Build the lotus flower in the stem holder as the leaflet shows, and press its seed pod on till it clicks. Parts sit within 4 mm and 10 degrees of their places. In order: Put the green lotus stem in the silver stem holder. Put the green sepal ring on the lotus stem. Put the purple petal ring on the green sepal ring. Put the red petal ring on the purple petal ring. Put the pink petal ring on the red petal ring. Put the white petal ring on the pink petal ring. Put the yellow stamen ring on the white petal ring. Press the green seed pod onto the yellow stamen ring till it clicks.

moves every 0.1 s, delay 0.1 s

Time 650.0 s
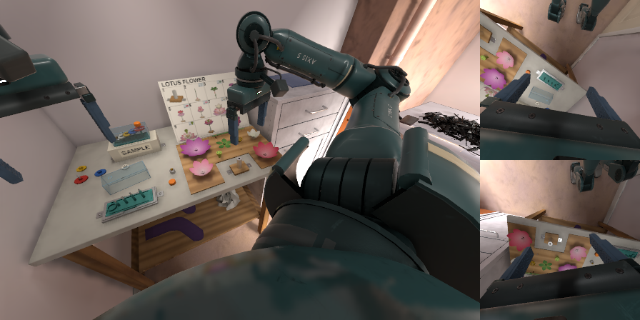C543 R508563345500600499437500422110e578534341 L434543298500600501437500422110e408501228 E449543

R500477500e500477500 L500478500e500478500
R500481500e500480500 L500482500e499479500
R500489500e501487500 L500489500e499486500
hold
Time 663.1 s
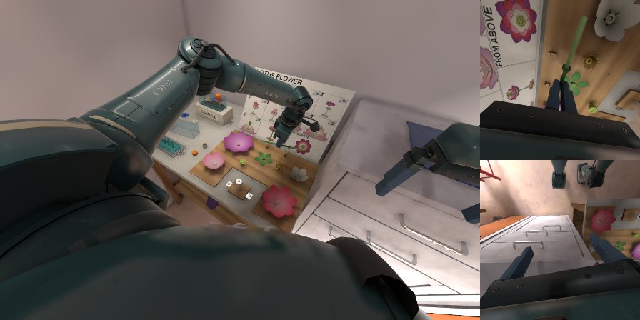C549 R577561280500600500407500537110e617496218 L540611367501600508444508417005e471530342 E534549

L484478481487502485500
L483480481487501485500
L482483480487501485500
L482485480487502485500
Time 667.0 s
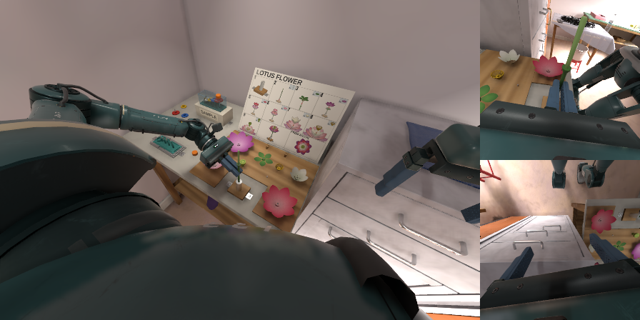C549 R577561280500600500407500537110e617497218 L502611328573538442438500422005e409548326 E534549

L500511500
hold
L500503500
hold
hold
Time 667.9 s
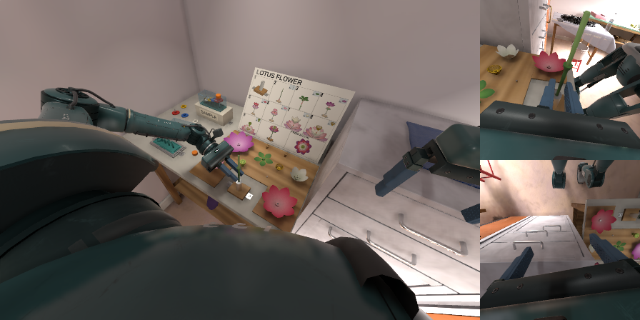C549 R577561280500600500407500537110e617497218 L502613328573537442438500422022e410550327 E534549

L497498502502501501500
L494496505505503502500
L490493508508507503500
L489492510511510505500
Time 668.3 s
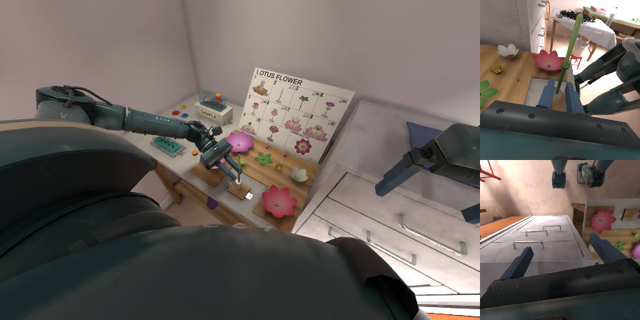C549 R577561280500600500407500537110e617497218 L499611330567545441432505426022e409548326 E534549

L492494514514511506500
L500497516515511506500
L509499518514511506500
L515501518514512506500
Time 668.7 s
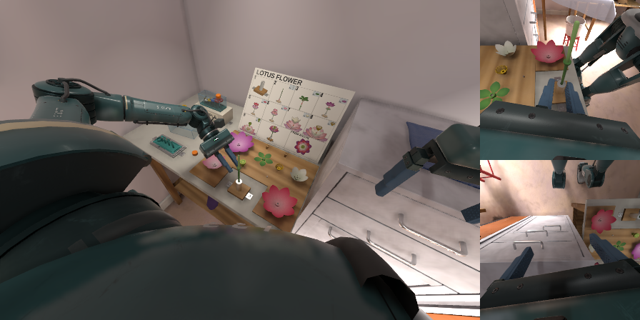C549 R577561280500600500407500537110e617497218 L499610336555561442422511438022e412546329 E534549

L518503519514512506500
L519503519515512505500e530494518
L519503520515512505500
L518503520515512506500
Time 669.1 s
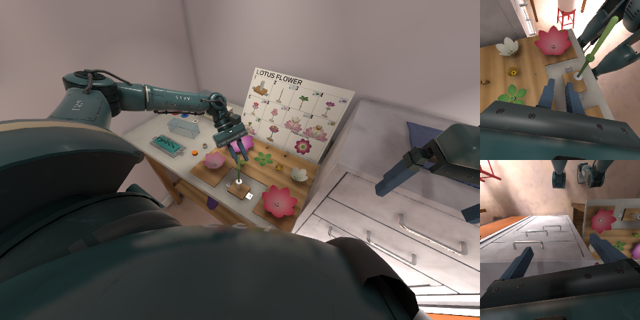C549 R577561280500600500407500537110e617496218 L508611346537578450410516459022e424544337 E534549

L517503519515511506500
L518502520515511506500
L518502520515511506500
L518502520515512506500
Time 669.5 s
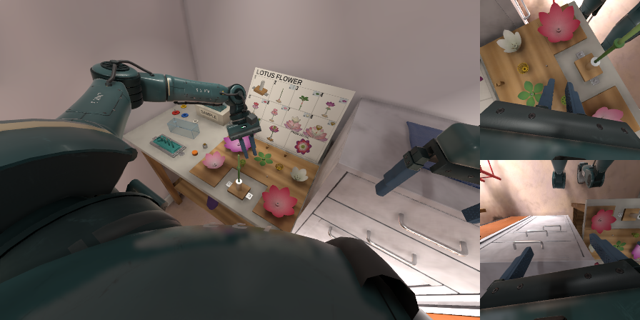C549 R577561280500600500407500537110e617496218 L515612353524589461404515475022e437541341 E534549

L518502521515512506500
L518501521514511505500
L518502520514511505500
L517503519515512506500
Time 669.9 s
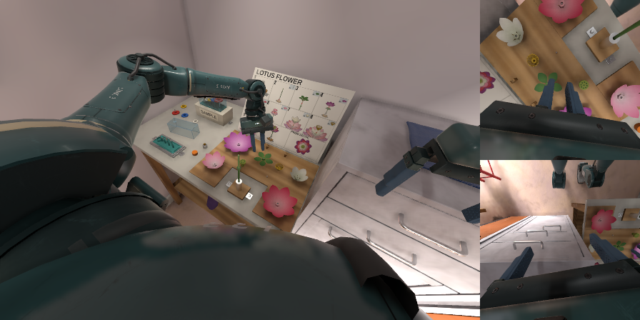C549 R577561280500600500407500537110e617496218 L522612362512597477401511494022e450539344 E534549

L515505518515512506500
L513507516515511506500
L509516511512509504500e520499500
L507530506508506502500
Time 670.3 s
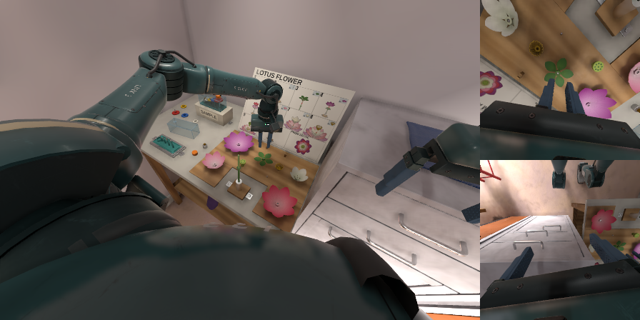C549 R577561280500600500407500537110e617497218 L528618369501600498401501513022e460538344 E534549

L503535501504503501500
L500530497
L498517497
L498508497
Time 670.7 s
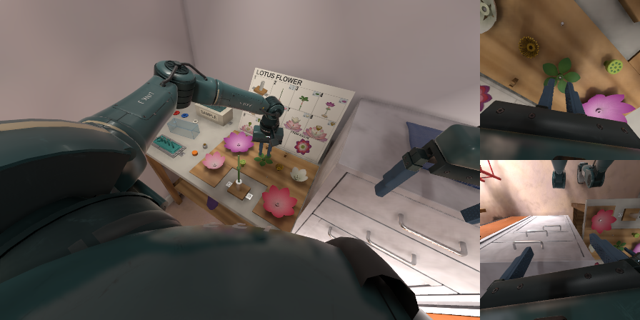C549 R577562280500600500407500537110e617497218 L528629368500600500401500515022e463543344 E534549

L499504499
hold
hold
L500500499
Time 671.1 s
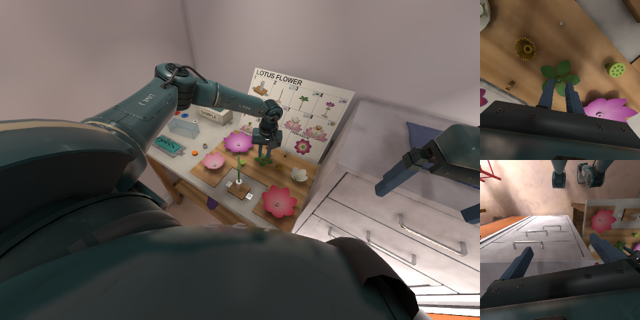C549 R577561280500600500407500537110e617497218 L528629368500600500401500514022e463544344 E534549

hold
hold
hold
L501504499
L501509498
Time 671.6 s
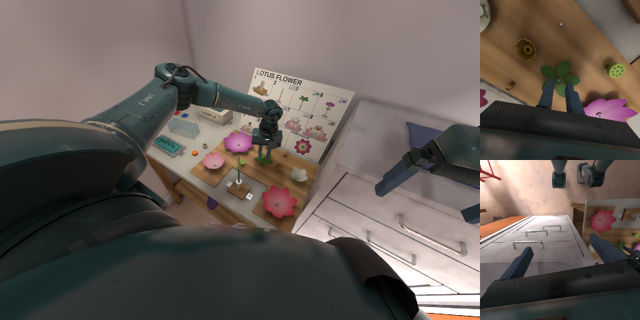C549 R577561280500600500407500537110e617497218 L528630367500600500401500514022e463544344 E534549

L501511498
L500508499
hold
L500502500
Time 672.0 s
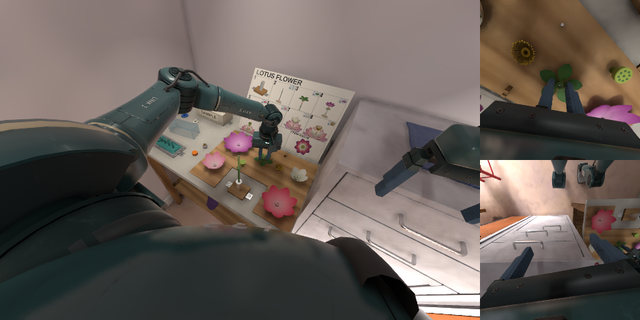C549 R577561280500600500407500537110e617497218 L528633367500600500401500514022e464546343 E534549

L500500500500500500478
L500500500
hold
hold
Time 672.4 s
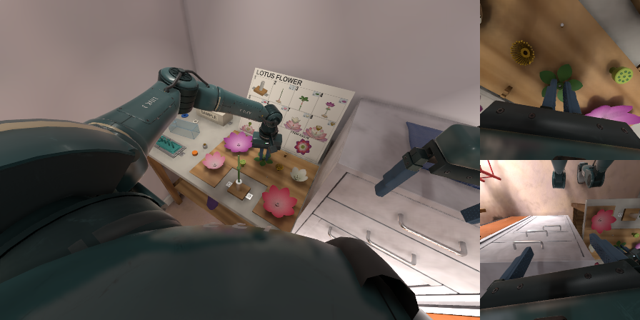C549 R577561280500600500407500537110e617497218 L528633367500600500401500514013e464546343 E534549

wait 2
L500489499
L499476498
L498460497
L497451496
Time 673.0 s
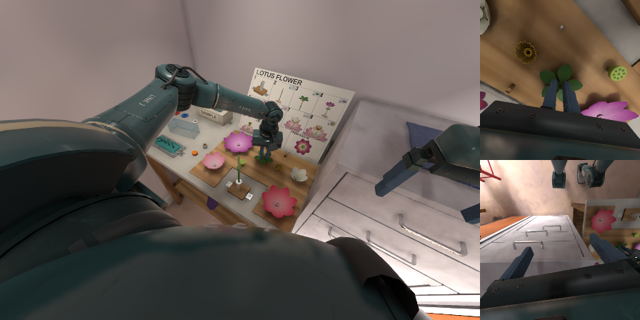C549 R577562280500600500407500537110e617497218 L528627366500600500401500514013e461541344 E534549

L496445495
L494444492e486470499
L488447487e480470497
L482450482499499501500
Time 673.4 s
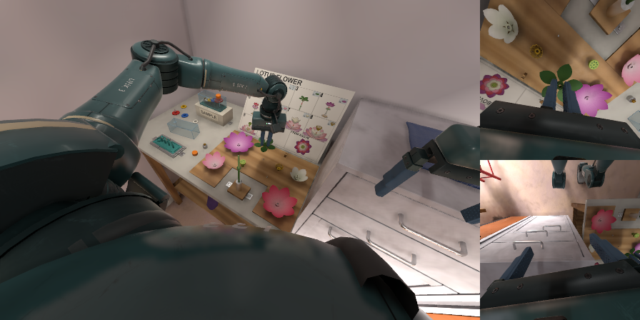C549 R577561280500600500407500537110e617497218 L526603363501600501401500515013e453529343 E534549

L474457475
L468466470
L464475467500500500500
L465483468
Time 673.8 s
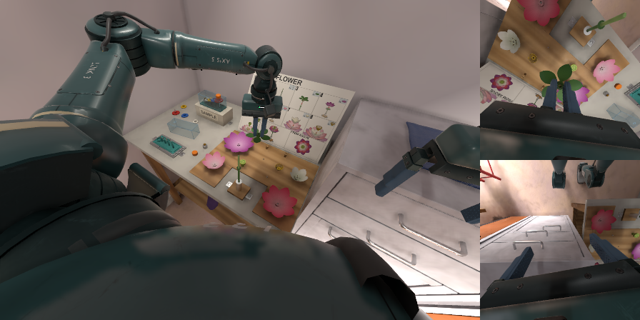C549 R577561280500600500407500537110e617497218 L514586352500600501401500514013e438522340 E534549

L472490475
L482494483
L490498491
L495499496
